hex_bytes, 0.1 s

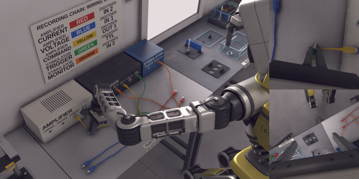R 461 733 1103, 0 100 0, -88 0 -48, 110. L -190 1023 825, -28 94 -20, -60 0 80, 12. Base. Camera 1821, 0 69 73, 100 0 0

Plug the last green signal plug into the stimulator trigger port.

80080080080080080000080B7FE77A7E17F0852FFF800800800
